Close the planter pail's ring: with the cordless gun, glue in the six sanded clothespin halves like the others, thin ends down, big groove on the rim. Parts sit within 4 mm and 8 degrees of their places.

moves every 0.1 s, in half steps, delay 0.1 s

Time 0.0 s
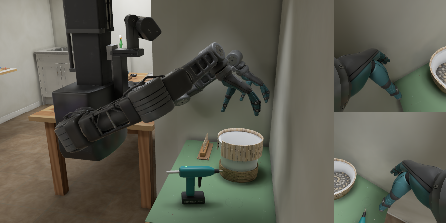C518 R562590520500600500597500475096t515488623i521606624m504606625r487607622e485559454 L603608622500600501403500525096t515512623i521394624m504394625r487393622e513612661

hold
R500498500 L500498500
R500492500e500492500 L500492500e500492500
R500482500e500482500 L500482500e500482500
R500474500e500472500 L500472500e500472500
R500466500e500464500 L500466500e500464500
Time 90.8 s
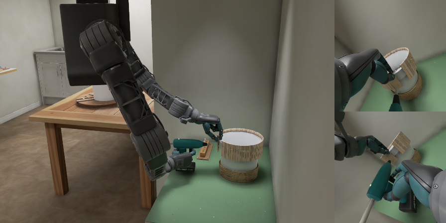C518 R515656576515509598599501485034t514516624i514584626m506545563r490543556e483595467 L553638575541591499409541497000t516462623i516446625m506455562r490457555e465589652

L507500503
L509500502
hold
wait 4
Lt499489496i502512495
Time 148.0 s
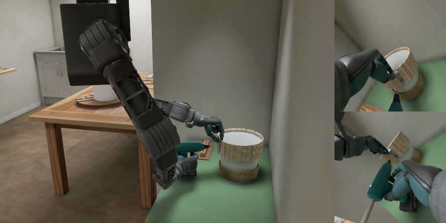C518 R516655564495509600600503504034t514516624i514584625m506545562r490543556e489587457 L553638570540591510412541478000t516461624i516445625m507455563r490457556e452602631

L500500500
hold
hold
hold
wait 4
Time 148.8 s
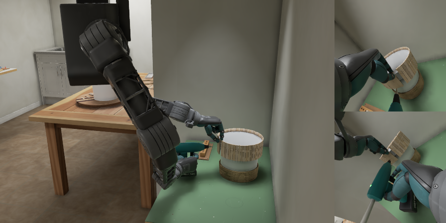C518 R516655564495509600600504504034t514516624i514584625m506545562r490543556e489587457 L553638570540591510411541478000t516461624i516445625m507455563r490457556e452602630

Lt500492497i502509496
Lt500498499i501503499
Lt500501500i500499500
Lt500503500i499497500
Lt500503500i499497500
hold
Lt500502500i500498500m500500502r500501502
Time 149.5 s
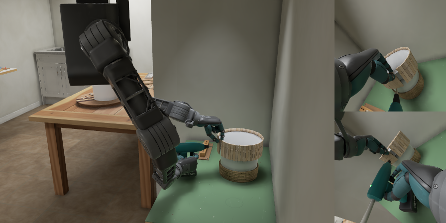C518 R516655564495508600600504504034t514516624i514584625m506545562r490543556e489587457 L553638570540591510412541478000t516464624i516442625m507455563r490457556e452602630

Lm500501505r500501505
L500496500t500503500i500497500m500503506r500502506
L500482500m499501506r500501506
L498466500i499498500r500501505
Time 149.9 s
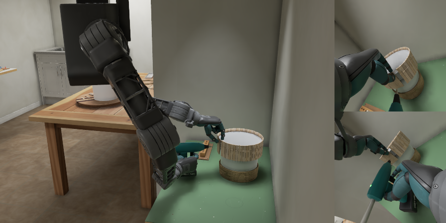C518 R516655564495509600600504504034t514516624i514584625m506545562r490543556e489587457 L553637570540591510412541478003t516467624i516439625m507457568r490459561e452602630

L498458502m500499504
L497462507500502502500t499503500i499497500m500500502r500500502
R503496495500498500500t504511499 L496472521501510506500m500500502
R507496493500496500500 L493484536500516512500m500500502
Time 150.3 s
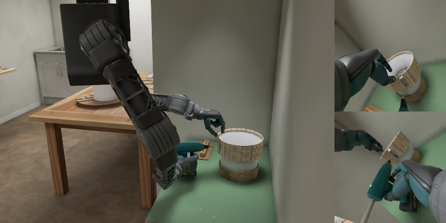C518 R516655564495508600600504504034t514516624i514584625m506545562r490543556e489587457 L552630571539592509411540479007t515469624i515436625m506457572r490460566e452602631

R508494490500496500500 L490492551500522518500
R508494490500494500500 L488494560500526522500e500466584
R506496491 L487496566501528524500e502456589
R508496490500496500500 L487496566501528524500e503452587
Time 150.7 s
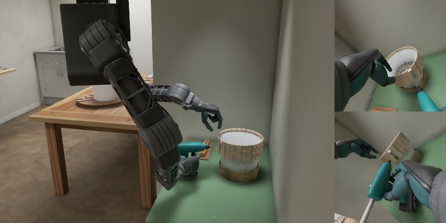C518 R517654561492509599600504508034t514516624i514584625m506545562r490543556e491585455 L549628582527596504404527495010t515471624i515435625m507457574r490460566e452597645

R508494490500494500500 L484498564501528524500e502446583
R508494490500494500500 L484498564500528522500
R508494490502496500500 L487502566500526522500
R506496491500496500500 L486514564500524520500
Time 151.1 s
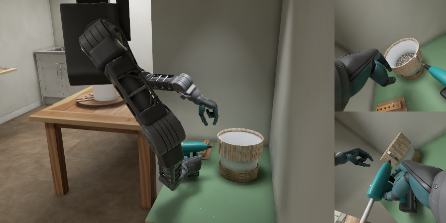C518 R519653560488509599599504511034t514516624i514585625m506545562r490543556e493583454 L545628595511599501402511515010t515471624i515435625m507457574r490460566e452586662

R508496490500496500500 L490532561499518516500
R508496490500496500500 L492552561498512511500
L493572558499506506500
R502498498500498500500 L495580554
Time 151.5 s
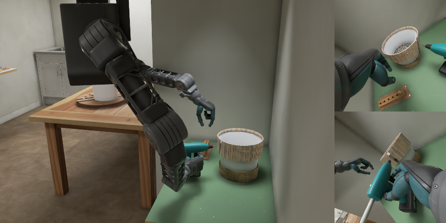C518 R520653557485508599599504514034t514516624i514584625m506545562r490543556e494582453 L543636608501600500404501526010t515471624i515435625m507457574r490460566e450577672

L497576546
L497568537
R500498500 L498558523
L498550513
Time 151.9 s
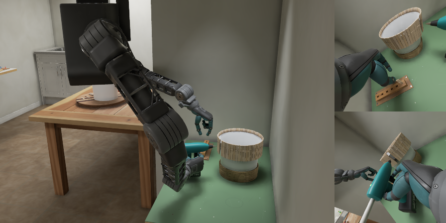C518 R520653558485508598599504515034t514516624i514585625m506545562r490543556e494581453 L542651617500600500404500527010t515471624i515435625m507457574r490460566e447577673

L501538504
L500526500
L500512498
L500504500
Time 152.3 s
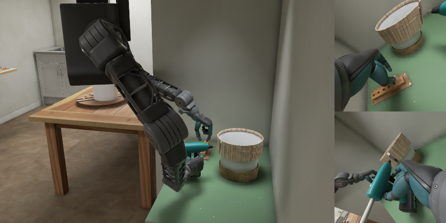C518 R520653557485508598599504515034t514516624i514585625m506545562r490543556e494581453 L542658618500600500404500527010t515471624i515435625m507457574r490460566e447579671

hold
hold
hold
hold
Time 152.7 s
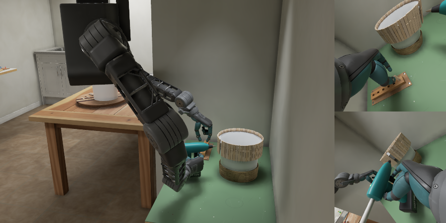C518 R520653557485508598599504515034t514516624i514585625m506545562r490543556e494581453 L542659618500600500404500527010t515471624i515435625m507457574r490460566e447579671

hold
hold
hold
hold
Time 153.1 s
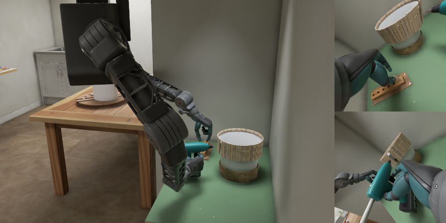C518 R520653557485508598599504515034t514516624i514585625m506545562r490543556e494581453 L542659618500600500404500527010t515471624i515435625m507457574r490460566e447579671

hold
R498498500
hold
hold
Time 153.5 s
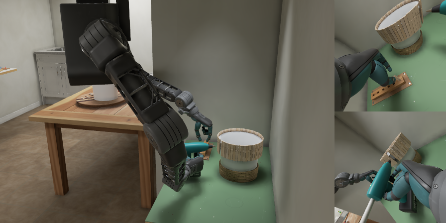C518 R520653558485508598599504515034t514516624i514584625m506545562r490543556e494581453 L542659618500600500404500527010t515471624i515435625m507457574r490460566e447579671

hold
L500510502t500499500i500502500
L501518504t501496500i501505499m500500499
L501522504t500497500i500504500m499500500
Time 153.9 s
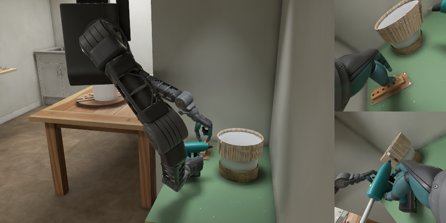C518 R520653558485508598599504515034t514516624i514585625m506545562r490543556e494581453 L542660619500600500404500527009t515470624i515436625m507457574r490460566e447580671

L501520504t501497499i501504499
L500520502t500500501i500500501m500500501
L500516502t500497499i500503499m500499500
L502510500t500500501i500499501
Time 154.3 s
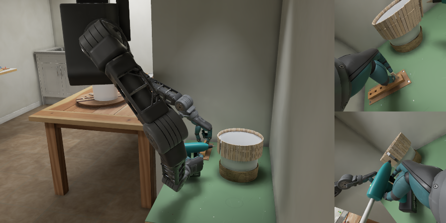C518 R520653558485508598599504515034t514516624i514585625m506545562r490543556e494581453 L542664619500600500404500527004t515467624i516439625m506457574r490460566e447581669

Li500499500
hold
L500498500t500496500i500505500
Rt502510499 Lt500495500i500504500m500501500
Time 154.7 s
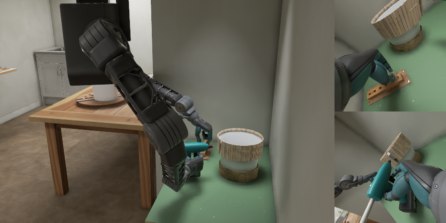C518 R520653558485508598599504515034t514516624i514585625m506545562r490543556e494581453 L542665619500600500404500527005t515467625i516439625m506456574r490460566e447582668

Lt500495500i500505500
Lt500495500i501505500
Lt500495500i501505500
Lt500497499i501504499
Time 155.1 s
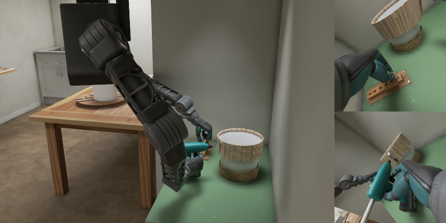C518 R520653558485508598599504515034t514516624i514584625m506545562r490543556e494581453 L542665619500600500404500527000t515462625i516444626m506457574r490460566e447581669

Lt500492496i501509496m500500498r500500498
Lt501486494i502514494m500500497r500500497
L500498500m500500497
L500488500t502485495m500500497r500500497
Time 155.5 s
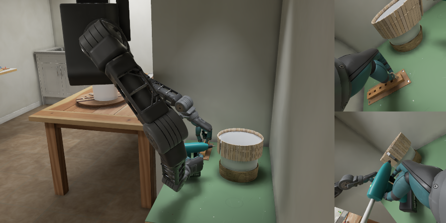C518 R520653558485508598599504515034t514516624i514584625m506545562r490543556e494581453 L542665619500600500404500527000t515461624i516446625m506457572r490460564e447581669

L500476500m500500497r500500497
L502468500m500500497
L502464500t502486495m500500497r500500497
L500450500
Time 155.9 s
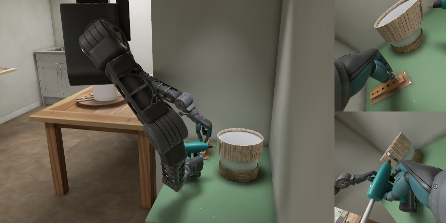C518 R520653558485508598599504515034t514516624i514584625m506545562r490543556e494581453 L542660619500600500404500527000t515461624i516445625m506457568r490460560e447580670

L500434500m500500497r500499497
L500416502500498500500e502464532
L500406500500496500500m500500497r500499498
L499414496500492500500
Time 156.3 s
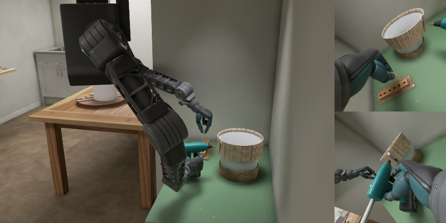C518 R520653557485508598599504515034t514516624i514584625m506545562r490543556e494581453 L542645619501600500403501526000t515461624i516446625m506456565r490459557e446575675

L498430490500484500500
L497450486500474502500m500499499r500499499
L499464484498468502500
L499472484500464500500
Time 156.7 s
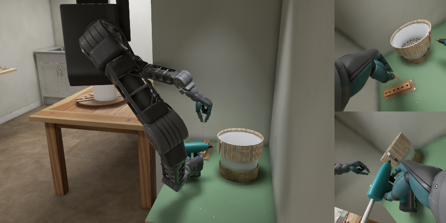C518 R520653558485508598599504515034t514516624i514584625m506545562r490543556e494581453 L542631617500600500401500512000t515461624i516446625m506456563r490458556e446572677

L498476482500462500500
L498478482500462500500
L498478482500462500500
L496476482500462502500
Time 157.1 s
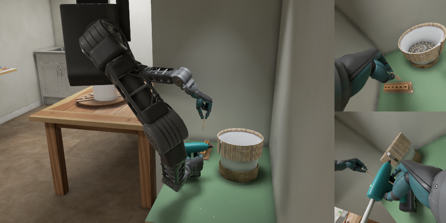C518 R520653558485508598599504515034t514516624i514584625m506545562r490543556e494581453 L541626613501600500401501484000t515461624i516446625m506455563r490457556e447579671

L496476482500462502500
L498476482502462500500
L498478482502462500500e528528456
L498476482500462500500e532524455
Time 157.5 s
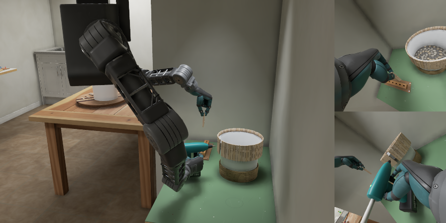C518 R520653558485508598599504515034t514516624i514584625m506545562r490543556e494581453 L540621610501600500410501457000t515461624i516446625m506455563r490457556e451586663

L500476482500462502500
L503480473500466502500
L509482462500472502500t503486495r500499500
L517486444502480500500
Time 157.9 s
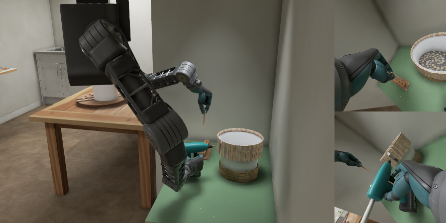C518 R520653558485508598599504515034t514516624i514584625m506545562r490543556e494581453 L541617605500600500424500435000t515461624i516446625m506455563r490457556e457592653

L528488427502486500500
L537494411
Rt504511499 L540496404e561498418
L538496407e556492423
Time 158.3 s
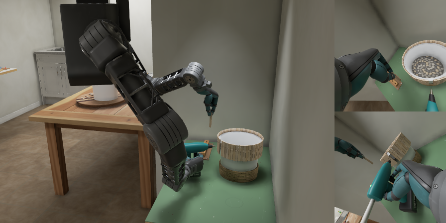C518 R520653558485508598599504515034t514516624i514584625m506545562r490543556e494581453 L547615589500600500430500429000t515461624i516446625m506455563r490456556e468595637

L536496415e547490429
L529498429
L523498442
L516498460
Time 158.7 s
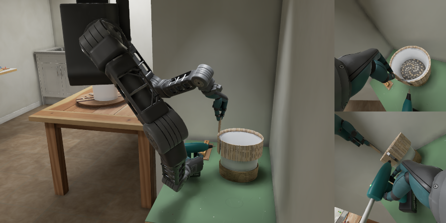C518 R520653557485508598599504515034t514516624i514584625m506545562r490543556e494581453 L554614572500600501429501429000t515461624i516446625m506455563r490456556e479593622

L511500471
L505500487
L503500495
hold
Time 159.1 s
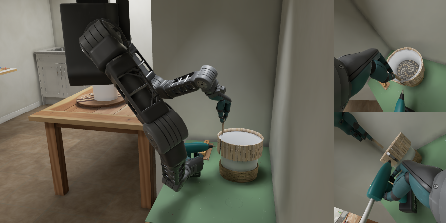C518 R520653557485508598599504515034t514516624i514584625m506545562r490543556e494581453 L556614567500600501429501429000t515461624i516446625m506455563r490456556e481592616

hold
hold
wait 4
R506498501
R515498501
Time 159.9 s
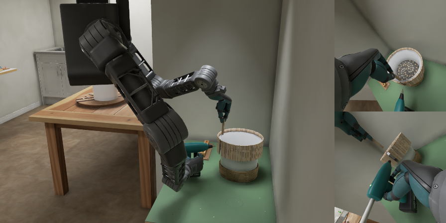C518 R520653558485508598599504515034t514516624i514584625m506545562r490543556e494581453 L556614567500600500429501429000t515461624i516446625m506455563r490456556e481592616

R519496502
R519496502
R517496503
R517496503
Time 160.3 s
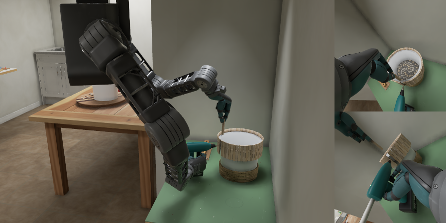C518 R523652558485508598599504515034t514516624i514584625m506545562r490543556e495581454 L556614567500600500429501429000t515461624i516446625m506455563r490456556e481592616

hold
R504498501
hold
hold
Rt503513498i502486499m500500501r500500501
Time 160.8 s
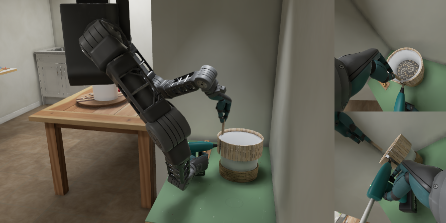C518 R525652558485508598599504515034t514516624i514585625m506545562r490543556e496581454 L556614567500600500429501429000t515461624i516446625m506455563r490456556e481592616

Rt503521496i503477497
R500500500t504528493i504471495
R500502500
R500504500
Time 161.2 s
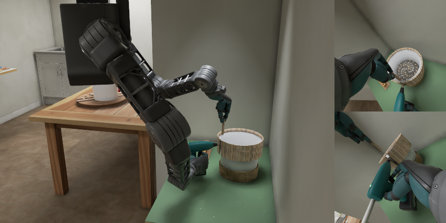C518 R525652558485508598599504515031t514518624i515582625m506545563r490543556e496581454 L556614567500600500429501429000t515461624i516446625m506455563r490456556e481592616

R500504500i502473495m500500499r500500499
R502504500
R500506500
R500506500
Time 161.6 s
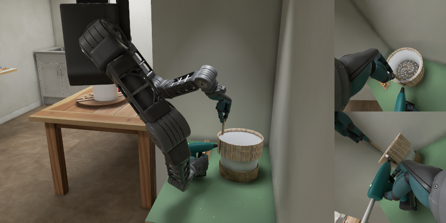C518 R525653558485508598599504515030t514518624i514582625m506545563r490543556e496581455 L556614567500600500429501429000t515461624i516446625m506455563r490456556e481592616

R500506500
R502504500
R500504500
R500502500
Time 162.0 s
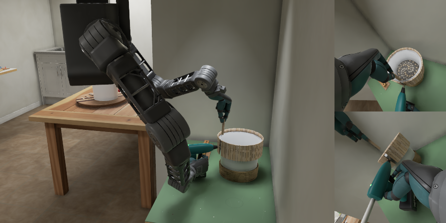C518 R525655558485508598599504515030t514518624i514582625m506545562r490543556e496582456 L556614567500600500429501429000t515461624i516446625m506455563r490456556e481592616

hold
hold
R500502500t504524495i503476497
R500504500t504520496i503480498
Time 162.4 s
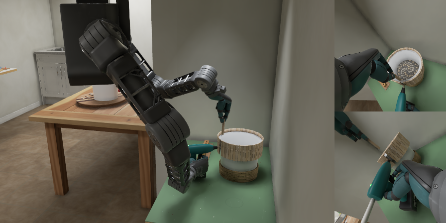C518 R525655558485508598599504515030t514518624i514582625m506545562r490543556e496582456 L556614567500600500429501429000t515461624i516446625m506455563r490456556e481592616

R500504500t504517497i503483498
R502504500t503514498i502485499
Rt503513498i502486499
R500502502t503512498i502488499 Lt504486495
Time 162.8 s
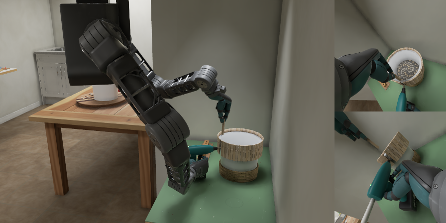C518 R525656558485508598599504515032t514517624i514583625m506545562r490543556e496583457 L556614567500600500429501429000t515461624i516446625m506455563r490456556e481592616

Rt503512498
Rt503511498i502488499
Ri501488500
hold
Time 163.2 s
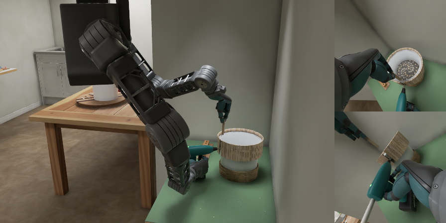C518 R525657558485508598599504515033t514516624i514584625m506545562r490543556e496583458 L556614567500600500429501429000t517461624i516446625m506455563r490456556e481592616

Rt503511499i501489500
Rt503510499i502488499
R498498498 L500502500500502500500
R487496498 L496506501500506500500
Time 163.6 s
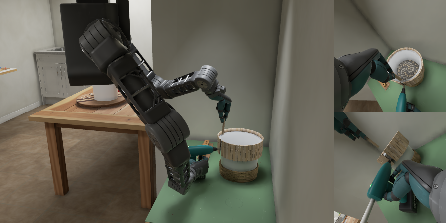C518 R525656558485508598599504515034t514516624i514584626m506545562r490543556e496583458 L556614567500600500429501429000t517461624i516446625m506455563r490456556e481592616

R477496496 L492514500500514500500
R471494496 L485524499502524500500t501486495
R471492496 L484532499502532500500
R475492495 L488544500504534499500
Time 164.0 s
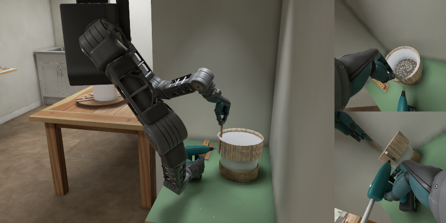C518 R520656558485508598599504515034t514516624i514584625m506545562r490543556e494583456 L554618567501600501421501439000t516461624i516446625m506455563r490456556e479593619

R481494498 L492550502504534497500e480504545
R491496498 L496552501502532498500e484502542
R498498500 L498548500502526498500e486500533
L502540500502516498500
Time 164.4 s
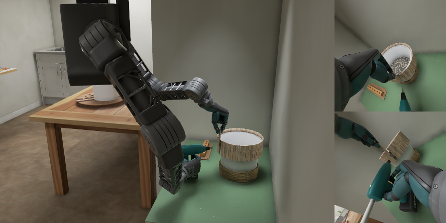C518 R517655557485508598599504515034t514516624i514584625m506545562r490543556e493583453 L552628567502600503409503460000t516461624i516446625m506455563r490456556e475594628

L504530501500508498500
L507518503499502496500
L507508505501502496500
hold
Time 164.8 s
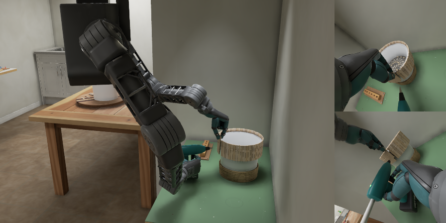C518 R517655557485508598599504515034t514516624i514584625m506545562r490543556e493583453 L553633567505600504407506465000t516461624i516446625m506455563r490456556e474594630

L503500504500502500500
L502500502500500500500
L502500498500496500500
L501500496500494500500
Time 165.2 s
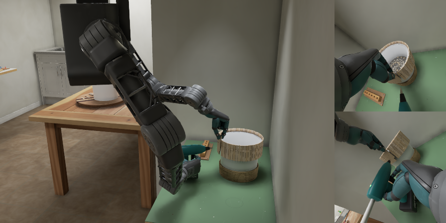C518 R517655557485508598599504515034t514516624i514584625m506545562r490543556e493583453 L554634568505600504406506466000t516461624i516446625m506455563r490456556e474594631

hold
L500502500500500500500
L500504502500504498500
L500510502
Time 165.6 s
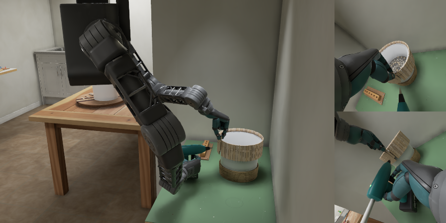C518 R517655557485508598599504515034t514516624i514584625m506545562r490543556e493583453 L554634567505600504407506464000t516461624i516446625m506455563r490456556e474594630

L500514500501500496500
L500518498503500493500
L498516500503500493500
L498510502503500495500
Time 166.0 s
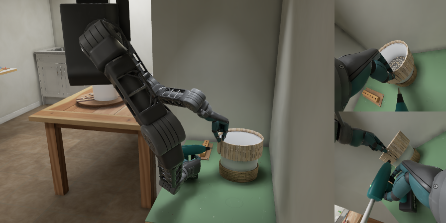C518 R517655557485508598599504515034t514516624i514584625m506545562r490543556e493583453 L554637567509599505407510465000t516461624i516446625m506455563r490456556e473595630

L500504502501500496500
hold
hold
hold
